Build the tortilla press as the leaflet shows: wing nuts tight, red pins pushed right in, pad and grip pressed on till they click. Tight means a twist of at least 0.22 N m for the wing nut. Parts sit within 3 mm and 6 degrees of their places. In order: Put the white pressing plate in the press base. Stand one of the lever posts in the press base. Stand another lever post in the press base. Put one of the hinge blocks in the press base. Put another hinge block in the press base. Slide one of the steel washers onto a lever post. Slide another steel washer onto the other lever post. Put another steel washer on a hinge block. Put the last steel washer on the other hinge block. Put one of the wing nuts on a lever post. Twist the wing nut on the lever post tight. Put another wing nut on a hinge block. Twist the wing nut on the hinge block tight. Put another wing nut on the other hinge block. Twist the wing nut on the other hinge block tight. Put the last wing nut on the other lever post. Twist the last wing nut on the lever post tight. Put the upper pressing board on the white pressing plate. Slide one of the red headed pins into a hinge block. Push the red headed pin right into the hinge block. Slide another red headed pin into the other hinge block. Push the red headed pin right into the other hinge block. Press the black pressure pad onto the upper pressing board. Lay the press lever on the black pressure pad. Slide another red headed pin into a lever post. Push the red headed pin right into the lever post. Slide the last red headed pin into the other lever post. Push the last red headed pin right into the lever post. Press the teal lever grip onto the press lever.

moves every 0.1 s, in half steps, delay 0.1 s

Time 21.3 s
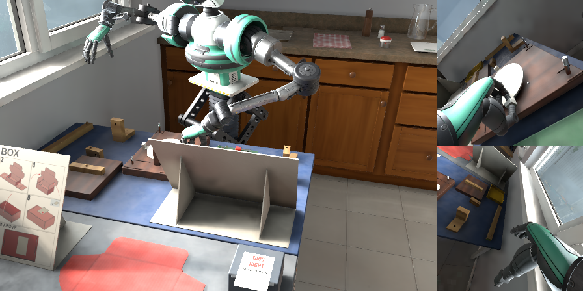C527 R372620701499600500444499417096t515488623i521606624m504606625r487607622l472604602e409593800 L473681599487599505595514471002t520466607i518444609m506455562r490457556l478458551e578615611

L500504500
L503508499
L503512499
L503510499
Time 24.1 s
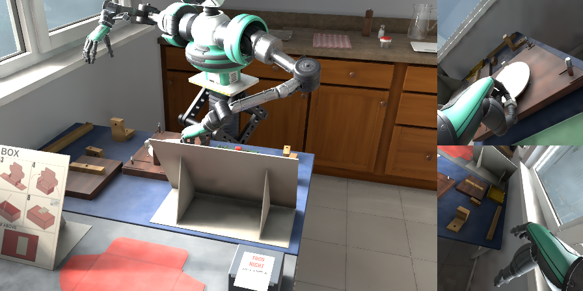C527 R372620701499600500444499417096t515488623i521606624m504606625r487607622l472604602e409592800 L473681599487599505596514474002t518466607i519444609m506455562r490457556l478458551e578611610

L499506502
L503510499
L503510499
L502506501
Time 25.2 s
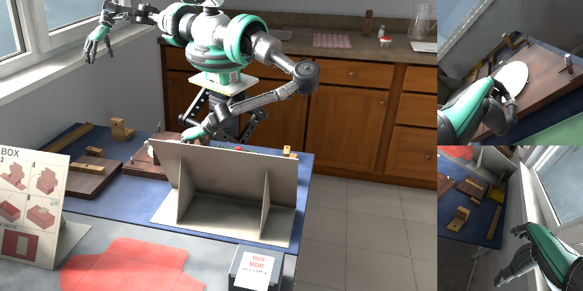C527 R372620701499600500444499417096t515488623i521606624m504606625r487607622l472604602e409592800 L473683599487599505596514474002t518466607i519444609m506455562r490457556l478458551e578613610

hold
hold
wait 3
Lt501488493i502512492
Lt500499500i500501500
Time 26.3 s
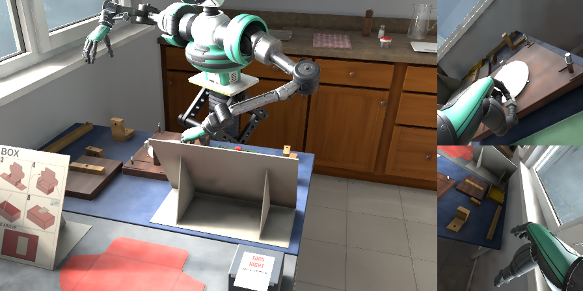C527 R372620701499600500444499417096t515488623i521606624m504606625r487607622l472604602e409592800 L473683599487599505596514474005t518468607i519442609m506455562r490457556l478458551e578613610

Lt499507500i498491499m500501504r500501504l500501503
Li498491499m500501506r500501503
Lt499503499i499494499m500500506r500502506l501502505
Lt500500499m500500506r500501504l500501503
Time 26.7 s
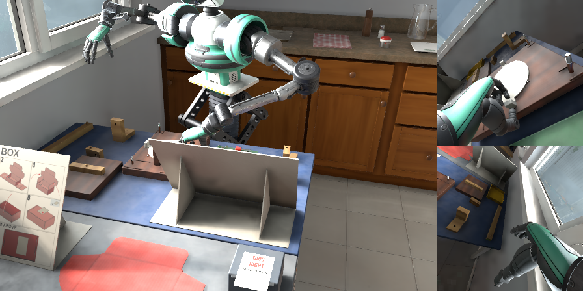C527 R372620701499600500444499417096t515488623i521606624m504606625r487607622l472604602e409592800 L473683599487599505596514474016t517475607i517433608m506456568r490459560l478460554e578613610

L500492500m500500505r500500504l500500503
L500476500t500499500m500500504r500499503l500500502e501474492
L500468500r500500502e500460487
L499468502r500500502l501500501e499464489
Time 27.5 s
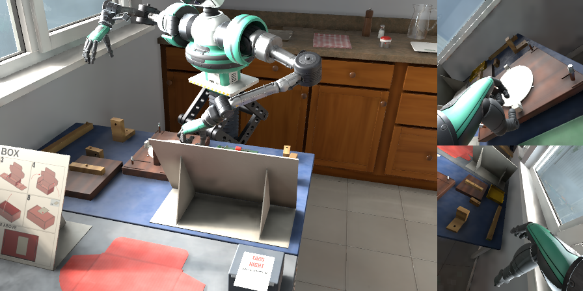C527 R372620701499600500444499417096t515488623i521606624m504606625r487607622l472604602e409593800 L473676599487599505596514474015t517474607i517432608m506456574r490460566l479460559e579604608

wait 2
Lt500501501i500499502m500500501
Lt501506509i500491511m499500512
Lt500519516i501477517m498486535
Lt499530515i504469513m499463546
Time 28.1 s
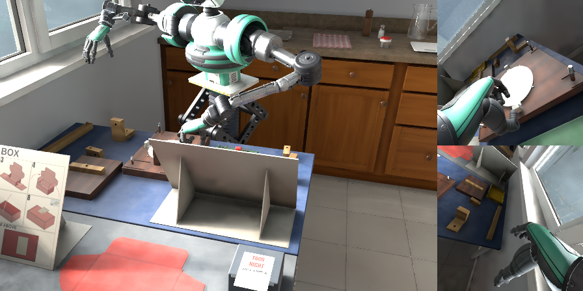C527 R372620701499600500444499417096t515488623i521606624m504606625r487607622l472604602e409593800 L474676599487599505596514474029t518482617i517420621m505455591r490460566l478461559e579604608

Lt500530507i506478505m501443535
Lt498518500i505491500m502455515
Lt498508498i503495498m501474501
hold
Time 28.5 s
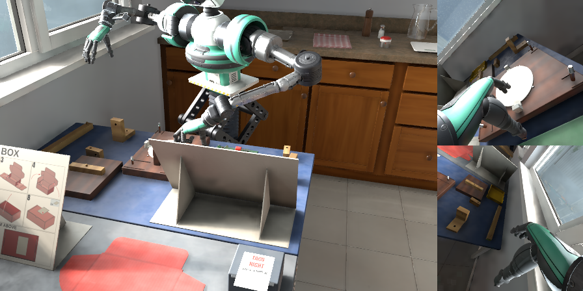C527 R372620701499600500444499417096t515488623i521606624m504606625r487607622l472604602e409593800 L473676599487599505596514474096t516511623i523397625m506397626r490460566l478461559e579604608

Lm500496499
R500494500e501492503 L500496500
R502482501e505470504 L500484500498500499500e504502508
R502468501e508448507 L500466500e506498513
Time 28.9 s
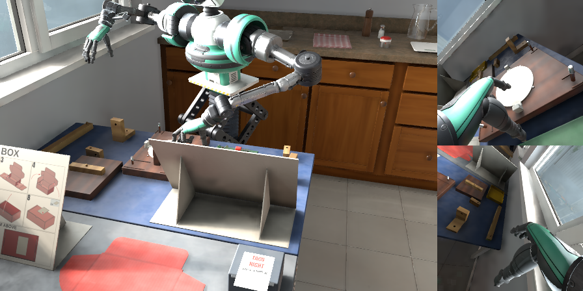C527 R372618701499600500444499417096t515488623i521606624m504606625r487607622l472604602e410590801 L473674598487599504596514474096t515512623i523398626m506394625r490460566l478461559e579604609

R501456503e506442506 L502454501e507490515
R501444503499500502500e505440504 L502446501e507484515
R500454500e503444503 L502454501e506486515
R500464500e503450503 L502462501e502488513
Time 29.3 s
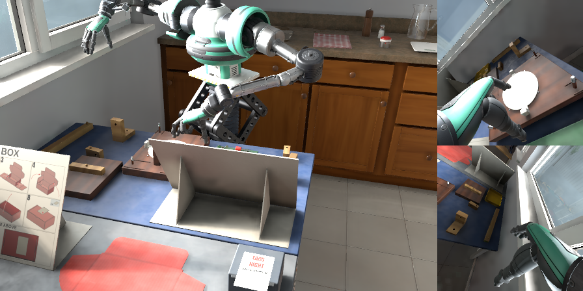C527 R373608701498600500444499417096t515488623i521606624m504606625r487607622l472604602e411578801 L474664599487599504596514474096t515513623i523398626m506394625r490460566l478461559e580601612

R498460499e501452503 L500460500e502484513
R498456499e501448503 L500458500e501480511
R500462500e502452501 L500462500e499480510
R502464501e502454501 L499464502e499480510
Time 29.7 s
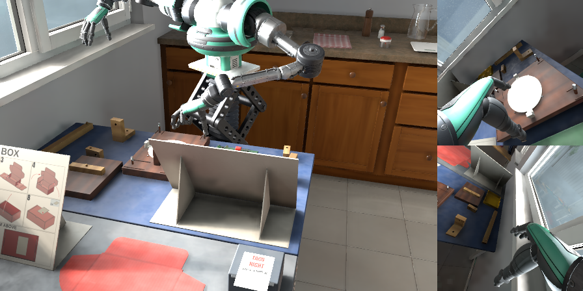C527 R372600701498600500444499417096t515488623i521606624m504606625r487607622l472604602e411567802 L473655599487599504596514474096t515513623i523398626m506394625r490460566l478461559e580597614

R500460500e502452501 L500462500e499476510
R498460499e500448500 L502460501e499476510
R498466499e500448500 L500464500e498480512
R500478500501500498500e502454501 L500478500e496488511
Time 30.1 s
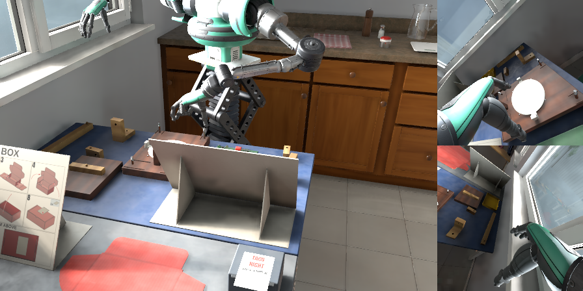C527 R372591701499600500444499417096t515488623i521606624m504606625r487607622l472604602e411557802 L473647599487599504596514474096t515513623i523398626m506394625r490460566l478461559e580593616

R501492498e502472501 L500492500502500501500e495498507
hold
hold
hold
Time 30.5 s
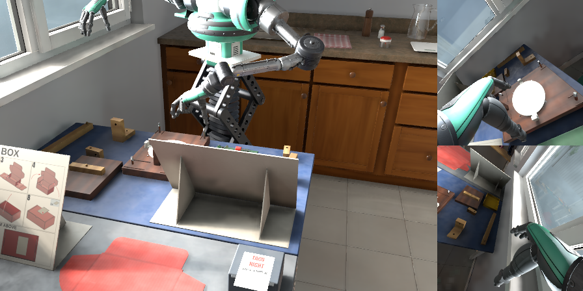C527 R372591701499600500444500417096t515488623i521606624m504606625r487607622l472604602e411553802 L473646599487599505596514474096t515513623i523398626m506394625r490460566l478461559e579593617

hold
L481500512499490497500t500497501i500501500m500504500
L459504526499478497500t500491501i500507500m500509500
L435506541499466497500t500489501i501508499m500512500
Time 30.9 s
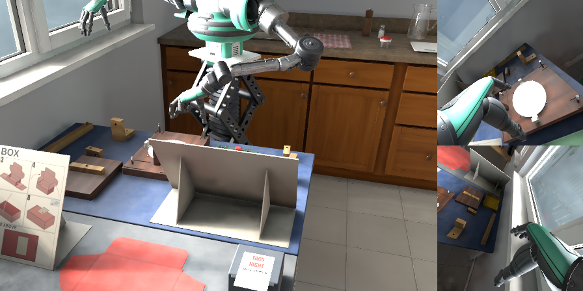C527 R373591701499600500444499417096t515488623i521606624m504606625r487607622l472604602e411553802 L469647601488599503597513481093t515509624i523402627m506398625r490460566l478461559e578594617

L416506553499458496500t500489500i501506498m500512500
L403504560499452497500t500488500i500508499m500512500e422592524
L399504560499450497500t500487500i500512500m500512500e404602539
L399506560499448497500t500486500i500514500m500512500
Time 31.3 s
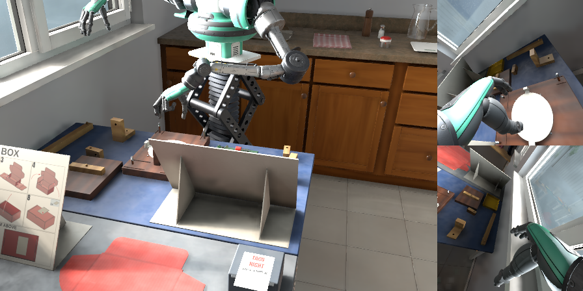C527 R372591701499600500444499417096t515488623i521606624m504606625r487607622l472604602e411553802 L450648613491600501599509515063t515493624i524415625m506414625r490460566l478461559e562612621

L399506560499448497500t500488500i500512500m500512500
L401506561499448496500t500491500i500505500m500505500
L401506561499448496500t500498500i500503500m500504500
L401506561499448496500t500498500i500502500
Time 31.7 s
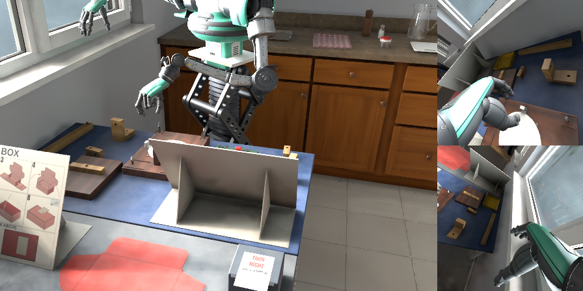C527 R372591701499600500444499417096t515488623i521606624m504606625r487607622l472604602e411553802 L429649625494600499586505551041t515481624i524425625m506425625r490460566l478461559e535626633

L401508561501450496500t500494499i500504500m500505499r500500499e367500541
L401510561501450496500t500499500i500501500m500501500r500499500e368474520
L403512555501450496500e370464533
L408522553503452499500r500500501e380456541
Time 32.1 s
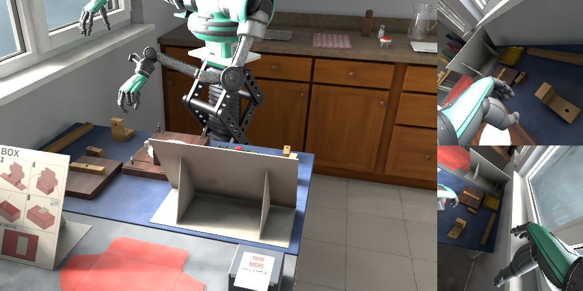C527 R372591701499600500444499417096t515488623i521606624m504606625r487607622l472604602e411553802 L407652638498600500562501579037t515479624i524427625m506427625r490459566l478461559e506623641

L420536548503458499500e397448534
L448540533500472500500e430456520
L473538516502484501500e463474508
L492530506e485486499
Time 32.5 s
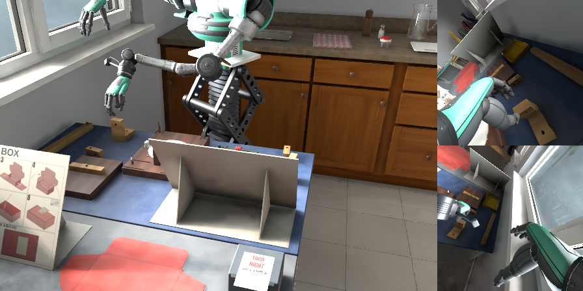C527 R372591701499600500444499417096t515488623i521606624m504606625r487607622l472604602e411553802 L395660646500600501543499590038t515480624i524427625m506427625r490460566l478461559e490614647

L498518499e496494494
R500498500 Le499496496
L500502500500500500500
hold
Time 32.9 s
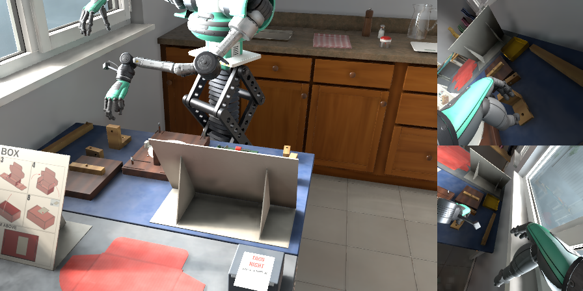C527 R372591701499600500444499417096t515488623i521606624m504606625r487607622l472604602e411553802 L395662646499600501542499591038t515480624i524427625m506427625r490460566l478461559e489613646

hold
hold
L503484486500498500500e500492481
L502470469500496500500e498482463
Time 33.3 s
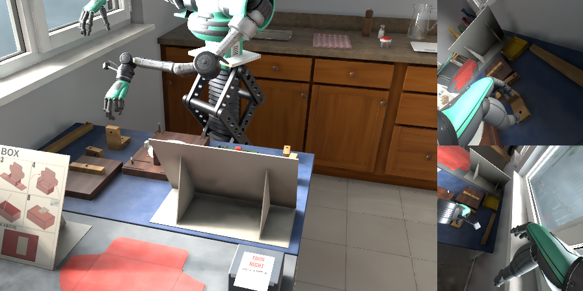C527 R372591701499600500444499417096t515488623i521606624m504606625r487607622l472604602e411553802 L395661645499600501542499591038t515480624i524427625m506427625r490460566l478461559e489612645

L501476443500494500500e497470448
L498490425501492503500e496462444
L500506434502492501500e499466455
L500516458502494501500e496476475
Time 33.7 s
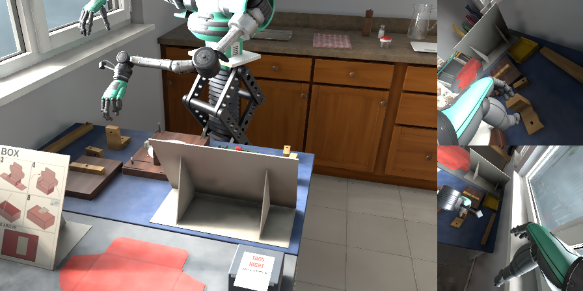C527 R372591701499600500444499417096t515488623i521606624m504606625r487607622l472604602e411553802 L395659632499600502537499593038t515480624i524427625m506427625r490460566l478461559e489605634

L500516481e497490490
L500508494
L502506501
hold
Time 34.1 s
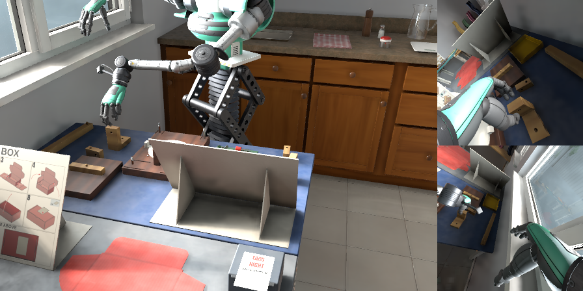C527 R372591701499600500444499417096t515488623i521606624m504606625r487607622l472604602e411553802 L395662630499600502536499593038t515480624i524427625m506427625r490460566l478461559e488604633

hold
hold
hold
L501512492
L499528485
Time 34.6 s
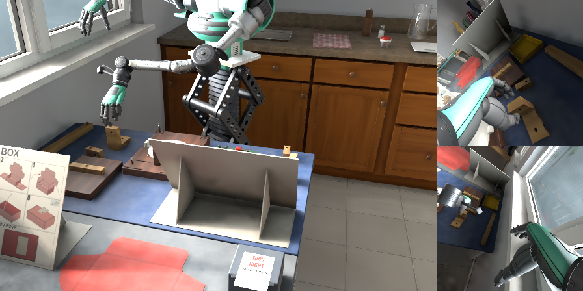C527 R372591701499600500444499417096t515488623i521606624m504606625r487607622l472604602e411553802 L395663629499600502536499593038t515480624i524427625m506427625r490460566l478461559e489604633

L499536489e494498504
L499532497498500499500e490490503
L499522497e491490501
L500512500e494494498
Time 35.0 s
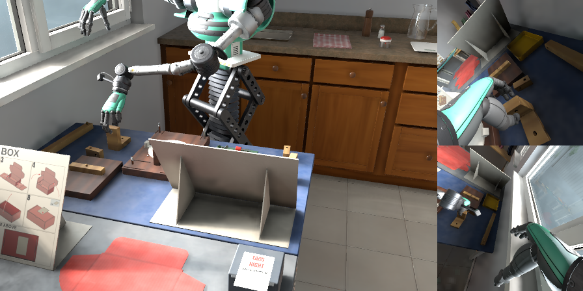C527 R372591701499600500444499417096t515488623i521606624m504606625r487607622l472604602e411553802 L394670628499600501536499593038t515480624i524427625m506427625r490460566l478461559e487603634

hold
L501500498
hold
Lt500497500i500502500m500503500
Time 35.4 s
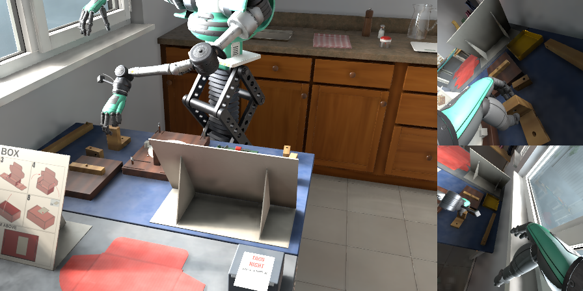C527 R372591701499600500444499417096t515488623i521606624m504606625r487607622l472604602e411553802 L394670628499600501536499593038t515480624i524427625m506427625r490460566l478461559e487603634

Lt500495500i500504500m500505500
Lt500495500i500504500m500505500
L502500501t500496500i500504500m500505500
Lt500496500i500504500m500505500
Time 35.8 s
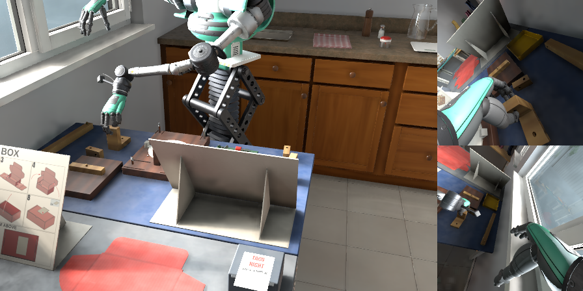C527 R372591701499600500444499417096t515488623i521606624m504606625r487607622l472604602e411553802 L394671628499600501536499593027t515475624i524432625m506433625r490460566l478461559e487603634

Lt500496500i500504500m500505500
Lt500496500i500504500m500505500
Lt499500500i500504500m500499500
Lt500499500i499500500m500501500
Lt501489497i499503499m500506498r500500499l501500499
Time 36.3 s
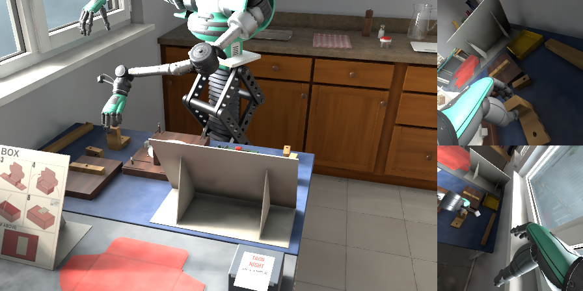C527 R372591701499600500444499417096t515488623i521606624m504606625r487607622l472604602e411553802 L395671628499600501536499593022t515473625i524436626m506435626r490460566l478461559e487603634

Lt502479494i499508498m500511496r500500497l501500497
Lt502474490i499512496m499513494
Lt502475491r500500497l501500497
Lt502475491i498513496m499514494r500500497
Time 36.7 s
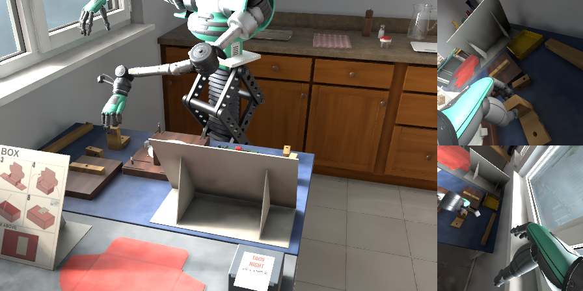C527 R372591701499600500444499417096t515488623i521606624m504606625r487607622l472604602e411553802 L395671628499600501536499593017t516469624i524437625m506437625r490460563l479461556e487603634

Lm500513495r500500497l500500498
Lr500500497l500500498
hold
Lr500499497l500499498
hold
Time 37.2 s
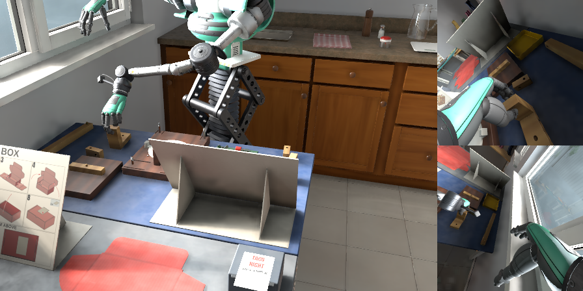C527 R372591701499600500444499417096t515488623i521606624m504606625r487607622l472604602e411553802 L395671628499600501536499593017t516469624i523437625m507438625r490460559l479461553e487603634

hold
L500496500r500499499l500499499
hold
hold
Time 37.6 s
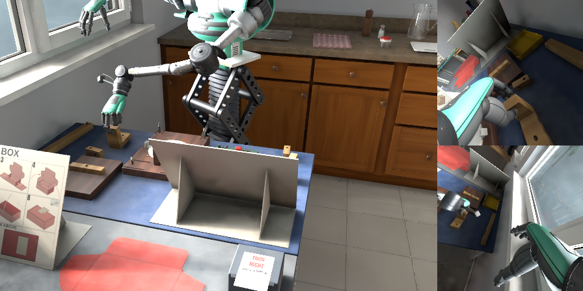C527 R372591701499600500444499417096t515488623i521606624m504606625r487607622l472604602e411553802 L394670628499600501536499593017t516469624i523437625m507438625r490459557l478459551e487603634

Lr499499499l500499499
hold
L500486500
L500462500
L510440489502508501500
L529424472502522501500
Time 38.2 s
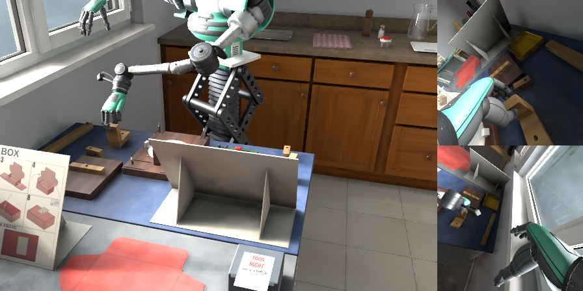C527 R372591701499600500444499417096t515488623i521606624m504606625r487607622l472604602e411553802 L395665628499600501537499593017t516469624i523437625m507438625r490458556l478458551e489602630

L551424452501536498500e576480408
L567436434501550498500e602474400
L579450424501560498500e621470407
L584456421500564500500e629462420
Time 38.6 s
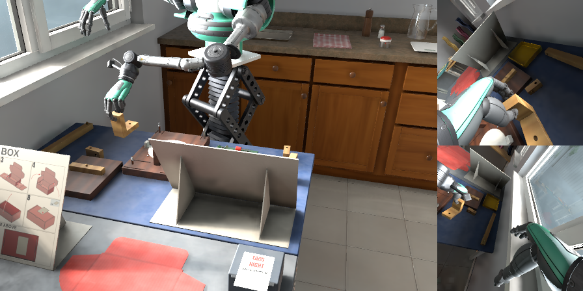C527 R372591701499600500444499417096t515488623i521606624m504606625r487607622l472604602e411553802 L406651616499600501563500578017t516469624i523437625m507438625r490458556l478458551e509597610

L584460421502566501500
L585462419503566499500
L584462417501566498500
L584466417501566498500
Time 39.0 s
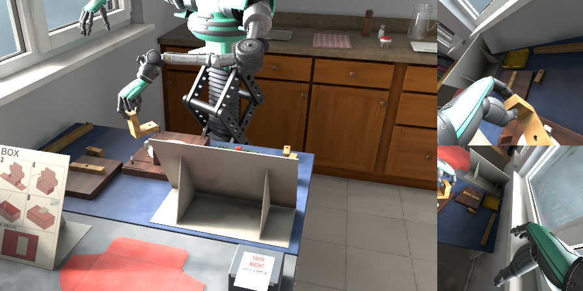C527 R372591701499600500444499417096t515488623i521606624m504606625r487607622l472604602e411553802 L424643599500600501592500540017t516469624i523437625m507438625r490458556l478458551e535587600

L584472417502566501500
L584482417502564501500
L577502423502560501500
L565528436502552501500
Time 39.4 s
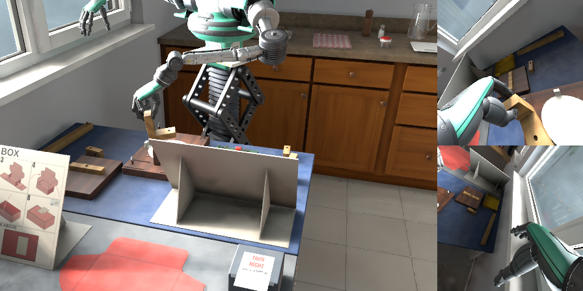C527 R372591701499600500444499417096t515488623i521606624m504606625r487607622l472604602e411553802 L442639582500600500600500494017t516469624i523437625m507438625r490458556l478458551e547582599

L546548452502538501500
L526554473500520500500
L512546489500508500500
L503528497
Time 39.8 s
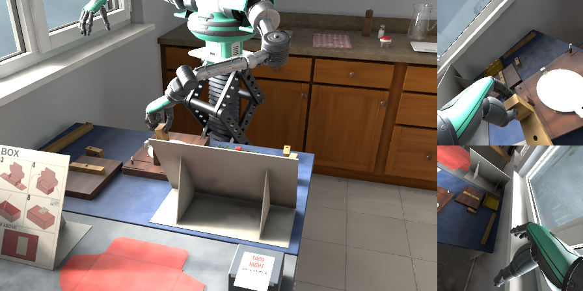C527 R372591701499600500444499417096t515488623i521606624m504606625r487607622l472604602e411553802 L450649573499600501596501471017t516469624i523437625m507438625r490458556l478458551e546586600

L500512500
L500502500
hold
hold
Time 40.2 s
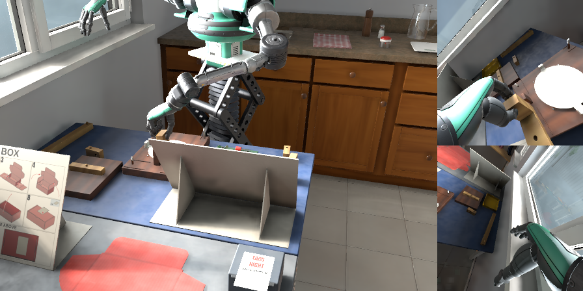C527 R372591701499600500444499417096t515488623i521606624m504606625r487607622l472604602e411553802 L450652573499600501595501470017t516469624i523437625m507438625r490458556l478458551e546587600

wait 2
L500500500502502507500
L500502500504504514500
L502504501505504517500
L502500501506504515500
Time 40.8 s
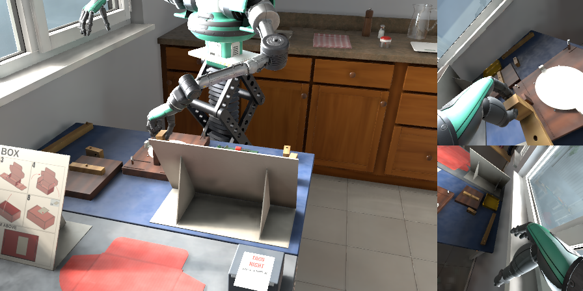C527 R372591701499600500444499417096t515488623i521606624m504606625r487607622l472604602e411553802 L450652573492600503595508469017t516469624i523437625m507438625r490458556l478458551e547588601

L503500499
L501500498501502504500
hold
hold
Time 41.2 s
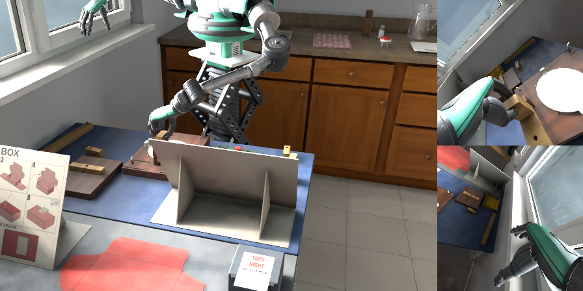C527 R372591701499600500444499417096t515488623i521606624m504606625r487607622l472604602e411553802 L450652573486599505593514467017t516469624i523437625m507438625r490458556l478458551e548589601

hold
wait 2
L499500502502500501500
L497502503
L494504504e496496499
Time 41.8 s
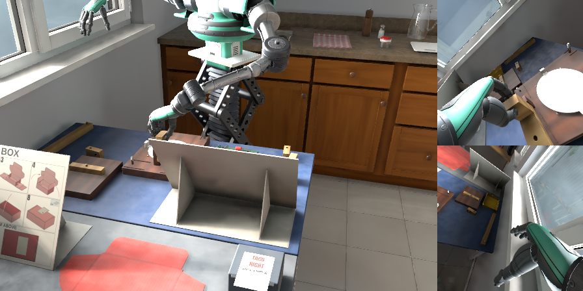C527 R372591701499600500444499417096t515488623i521606624m504606625r487607622l472604602e411553802 L449653573486599506593515467017t516469624i523437625m507438625r490458556l478458551e548590601

L492504504501500503500
L493504502
L497508501
L500508500
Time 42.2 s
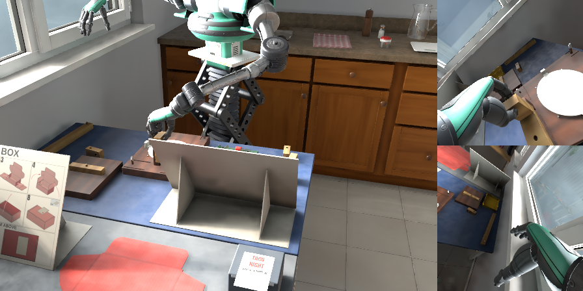C527 R372591701499600500444499417096t515488623i521606624m504606625r487607622l472604602e411553802 L448654574485599507593516467017t516469624i523437625m507438625r490458556l478458551e546590601

L502510501
L500510500
L500510500
L500510500
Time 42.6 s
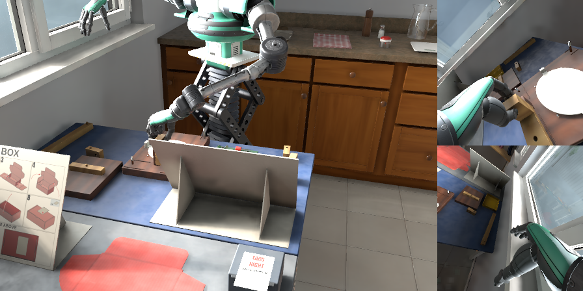C527 R372591701499600500444499417096t515488623i521606624m504606625r487607622l472604602e411553802 L448657574485599507593516467017t516469624i523437625m507438625r490458556l478458551e546591602

L500510500
L499510502
L499510502t501477492i499512496r500499499
L500510500
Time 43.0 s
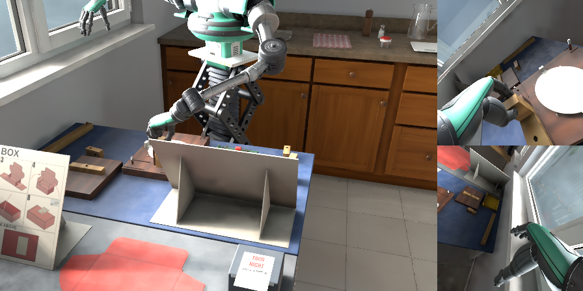C527 R372591701499600500444499417096t515488623i521606624m504606625r487607622l472604602e411553802 L448659574485599507593516467017t516469624i524437625m507438625r490458556l478458551e545592602

L500508500
L502510501
L503514499
L498492499
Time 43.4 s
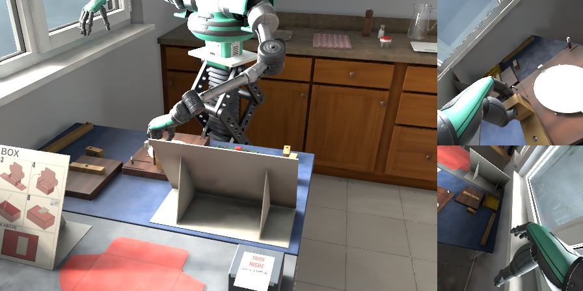C527 R372591701499600500444499417096t515488623i521606624m504606625r487607622l472604602e411553802 L448662574485599507593516467017t515469624i524437625m507437626r490457556l478458551e544593603

L498484499
Lt502477492m498514494
hold
hold
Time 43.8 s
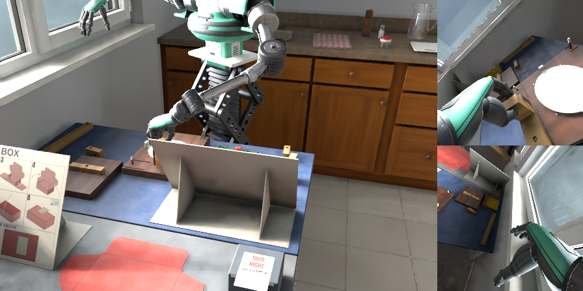C527 R372591701499600500444499417096t515488623i521606624m504606625r487607622l472604602e411553802 L448660574485599506593516467017t515469624i524437625m506438626r490457556l478458551e545593602

hold
L500502500
L503506499
L503508499
